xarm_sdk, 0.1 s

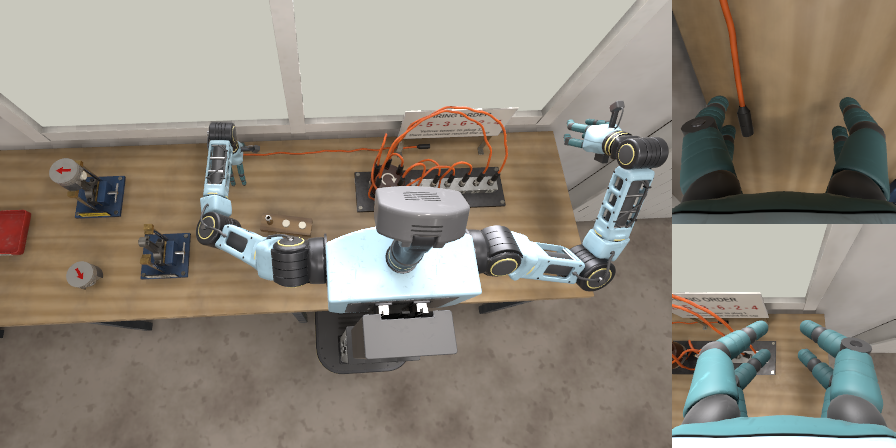R 386 -518 401, 70 0 -72, 0 -100 0, 32, tips 18 -24 131, 19 24 131, -19 24 131, -19 -24 131. L 511 441 43, 4 0 -100, -100 0 -4, 112, tips 18 66 131, 19 -66 131, -19 -66 131, -19 66 131. Base. Camera -136 166 1306, 31 -4 -95, -6 -100 2
right.set_servo_cartesian([385.9, -517.9, 400.6, 179.8, -44.3, 0.3])
right.set_gripper_position(245)
right.move_thumb(18.2, -24.1, 131.1)
right.move_index(18.6, 24.3, 130.9)
right.move_middle(-18.6, 24.3, 131.2)
right.move_ring(-18.6, -24.0, 131.3)
left.set_servo_cartesian([510.5, 441.4, 42.8, -177.7, 0.0, -90.2])
left.set_gripper_position(850)
left.move_thumb(18.2, 66.1, 130.7)
left.move_index(18.6, -66.1, 131.1)
left.move_middle(-18.6, -66.2, 131.2)
left.move_ring(-18.6, 66.3, 131.0)
base.move(0.0, 0.0, 0.0)

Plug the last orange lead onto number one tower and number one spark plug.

right.set_servo_cartesian([386.2, -518.0, 400.4, 179.9, -44.3, 0.3])
right.move_index(18.6, 24.4, 130.8)
right.move_middle(-18.6, 24.4, 131.2)
right.move_ring(-18.6, -24.1, 131.3)
left.set_servo_cartesian([519.4, 438.7, 30.3, -177.7, 0.1, -90.1])
left.set_gripper_position(845)
left.move_thumb(18.2, 66.1, 130.8)
left.move_index(18.6, -66.0, 130.6)
left.move_middle(-18.6, -66.0, 130.7)
left.move_ring(-18.6, 66.4, 130.5)
base.move(-0.2, 0.0, 0.0)
